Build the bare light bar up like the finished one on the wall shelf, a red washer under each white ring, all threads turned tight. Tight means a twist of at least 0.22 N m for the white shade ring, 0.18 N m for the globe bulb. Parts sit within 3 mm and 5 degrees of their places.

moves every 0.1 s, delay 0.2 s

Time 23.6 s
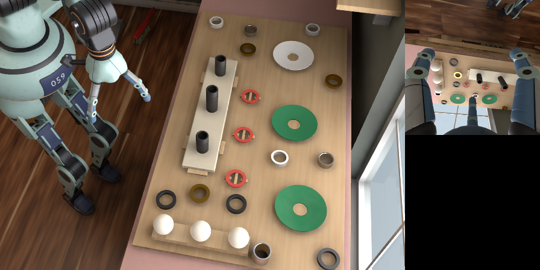C554 R447715438500600500553500585142t500418647i571541647m429541647e395618498

hold
B500500502
B500498506
B500496511
B500494517
B500493523
B500491529
B499489535
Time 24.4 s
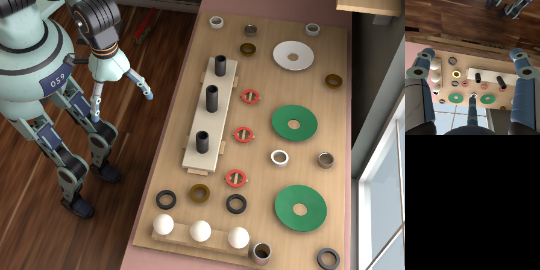C554 R449715439500600500551500586142t500418647i571541647m429541647e395618498

B499487540
B500486544
B500485549
B500483554
B500481559
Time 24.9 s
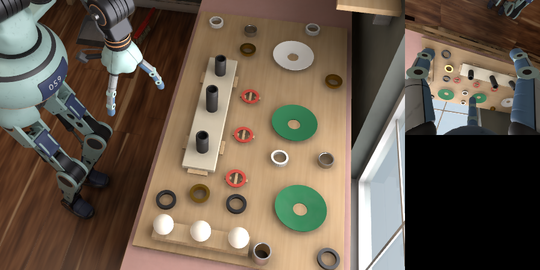C554 R456715446500600500538500592142t500418647i571541647m429541647e395618496

B500480563
B500479567
B501478570
B501477573
B500476576
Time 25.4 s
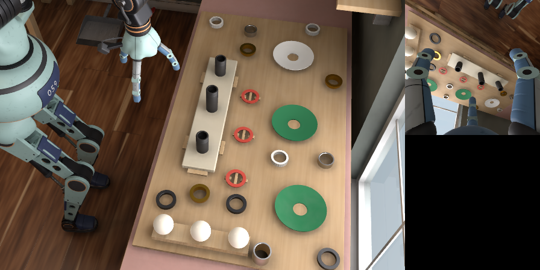C554 R467715458499600500516500599142t500418647i571541647m429541647e395618493

B500475580
B501475582
B501474582
B501474583
B500474584
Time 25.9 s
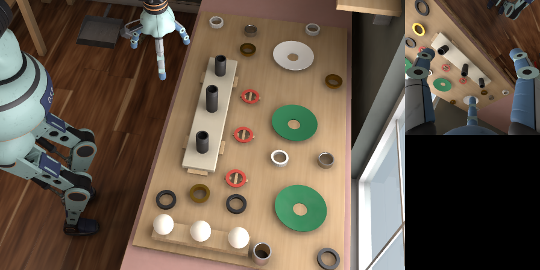C554 R474715475500600500490500600142t500418647i571541647m429541647e397618490

B500473587
B501473585
B501473584
B501474583
B501474583
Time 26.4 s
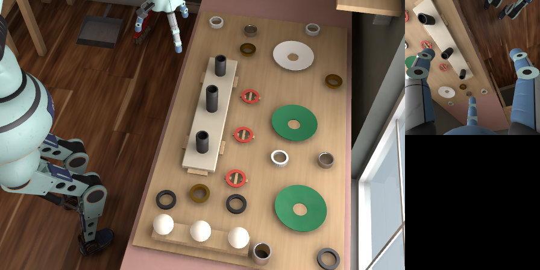C554 R478715498500600500459500591142t500418647i571541647m429541647e400618487

B500475581
B500475579
B500475579
B501476576
B501477573
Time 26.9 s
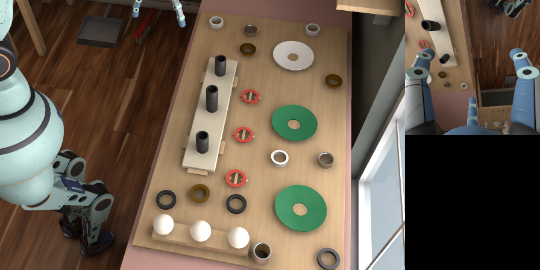C554 R474715522500600499431500572142t500418647i571541647m429541647e403618486

B500478569
B500480565
B500481561
B500482557
B500484552
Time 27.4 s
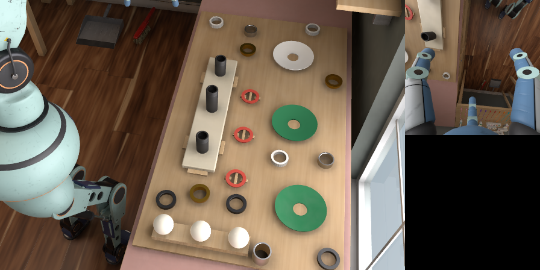C554 R466716538500600499415500552142t500418647i571541647m429541647e406618485

B500485548
B500487542
B500488537
B499490532
B499492526
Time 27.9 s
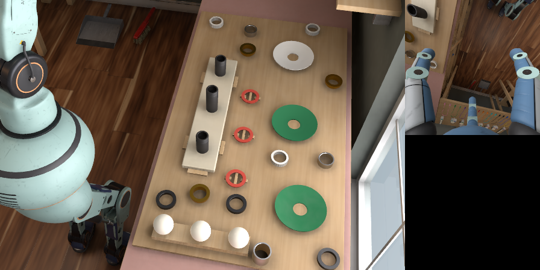C554 R455715550500600499406500533142t500418647i571541647m429541647e409618485

B500494521
B500495515
B500497510
hold
hold
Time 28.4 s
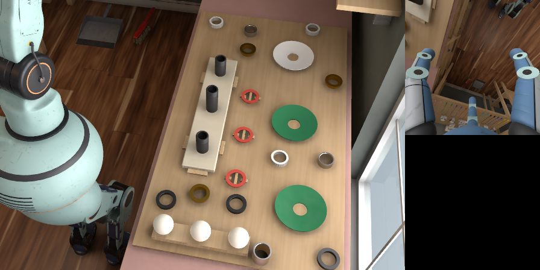C554 R450715554500600499403500524142t500418647i571541647m429541647e410618485

hold
hold
hold
Rt500498499i502501499m498501499
Rt500491495i508505495m492505495
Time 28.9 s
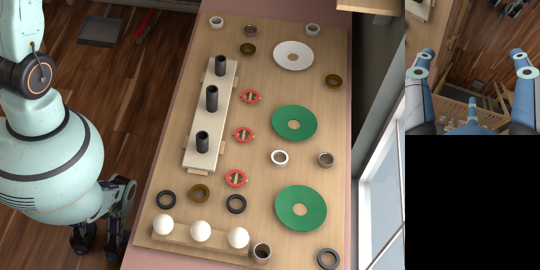C554 R450716554500600500403500523142t500418647i571541647m429541647e410618486

Rt500482488i517510489m483510489
Rt500477484i521512485m479512485
Rt500482485i518510486m482510486
hold
hold
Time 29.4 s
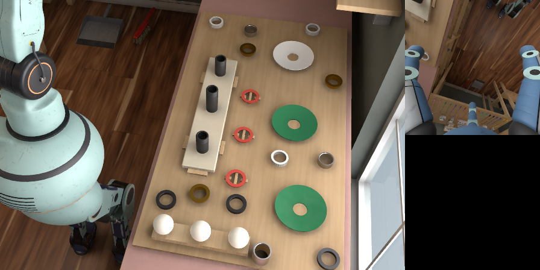C554 R450715554500600500403500523142t500401636i585549638m415549638e410618486

hold
hold
R504501495500501500500t500513511i489494508m511494508
R510502489500503500500
R519503481500506500500t500512510
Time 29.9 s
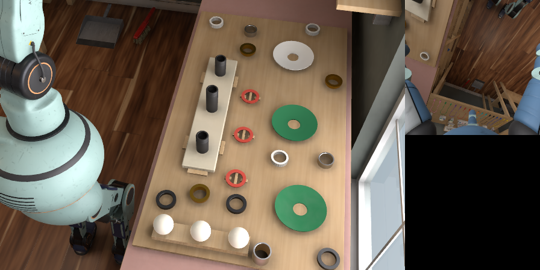C554 R450716554500600500403500523142t500392628i595555629m405555629e410618486

R527504474500508500500t500511508i492496505m508496505
R534506466500511500500t500511507i489494508m511494508
R541508458500513500500t500511507i488493509m512493509
R543508454500514499500t500509504i490494507m510494507
R542508452499514499500t500507502i489493504m511493504
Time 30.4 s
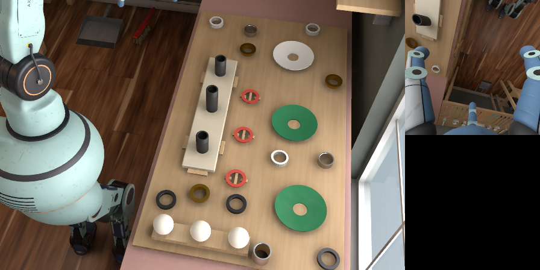C554 R461718543499600500406499535142t500411643i581547639m419547639e412617482

R538509450499514499500t500506501i489493502m511493502
R535509448499515500500t500504500i490494501m510494501
R533509445499515500500t500504500i496498500m504498500
R529509444499515499500t500503500i497499500m503499500
R524509442499515499500
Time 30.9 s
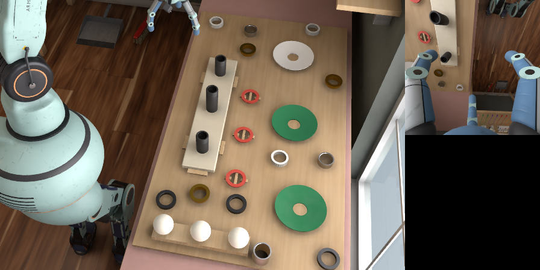C554 R483722516499600500419499559133t500423647i564536647m436536647e419617476

R521509440499516499500t500503500
R517509438499516499500t500504500
R513509439499515499500t500505501i493496501m507496501
R509509437499515500500t500501500i500500499m500500499
R504509437499515500500t500505500i493496501m507496501
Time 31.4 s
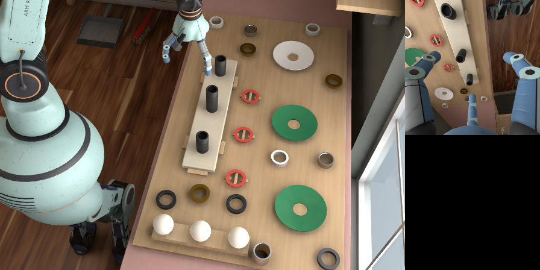C554 R496728480500600500442500582125t500429647i561535647m439535647e424617468

R501509436499515500500t500499499i504502499m496502499
R498509436499515500500
R497509436499515499500
R495509437499515500500
R495509436499515500500
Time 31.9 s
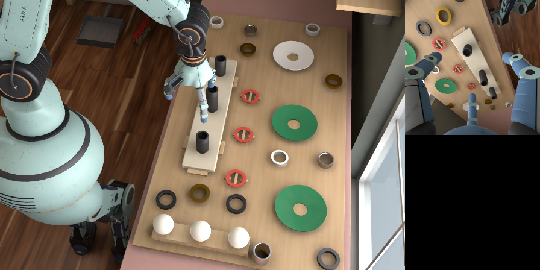C554 R497732446500600501468499595123t500430647i560535647m440535647e429617458

R496508437499514500500
R496509438499514500500
R496509441499514500500
R496507451499511500500
R497505461499509500500
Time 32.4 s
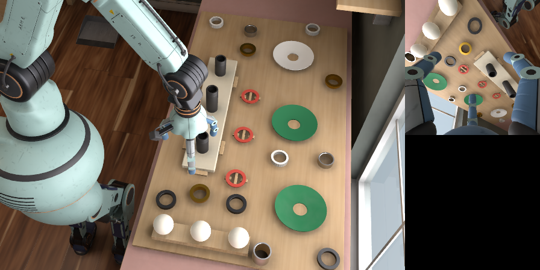C554 R494737412500600501495499600125t500429647i561535646m439535646e434619444

R499503474499506500500
R499502486499503500500
R500501495
R500500499
hold
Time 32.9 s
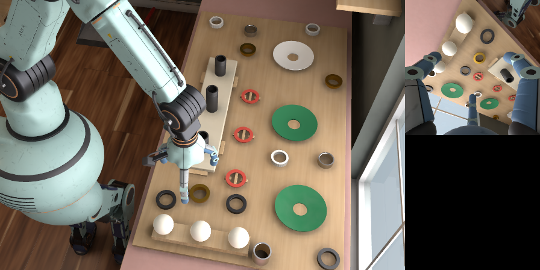C554 R493739396500600501507499600125t500429647i561535646m439535646e438621435

hold
R498505501500504500500t500508500i494497500m506497500
R494512503500508500500t500514500i489494500m511494500
R489522506500514500500i489494500m511494500
R485531508500519500500i489494500m511494500
R481541510500525500500t500503500i489494500m511494500
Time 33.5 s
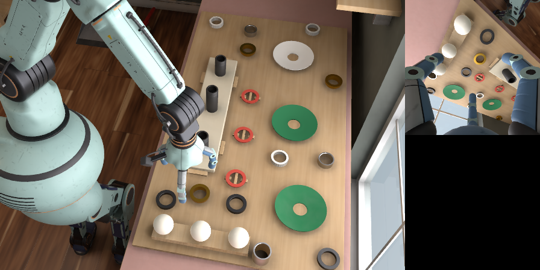C554 R492742397500600500513500599113t500437647i556533646m444533646e438622435

R477547512500530500500t500503500i495497500m505497500
R476548513500531500500t500505500i496497500m504497500
R477547513500530500500t500508500i498498500m502498500
R483541509500522500500t500504500i489493499m511493499
R490533505500513500500i499499500m502499500
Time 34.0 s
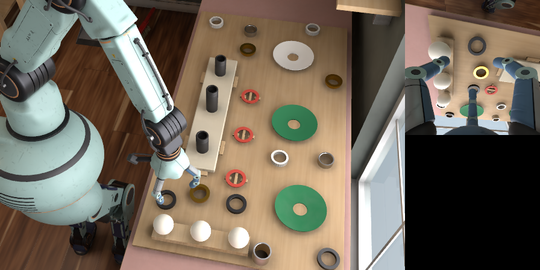C554 R481764402500600500557500582088t500446647i544526646m456526646e446627432

R495523503500506500500t500509499i490494499m510494499
R498513501500502500500t500502500i504502501m496502501
R499506500
hold
hold
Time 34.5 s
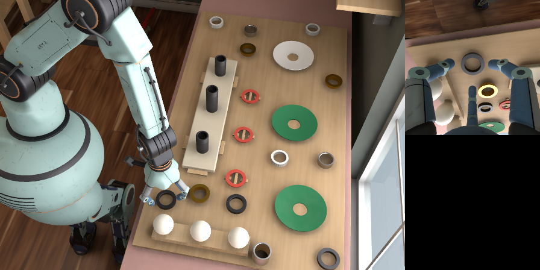C554 R476780405500600500575500566069t500455646i536521646m464520646e455635428

hold
R501503501
R501508501
R500513500
R500515500
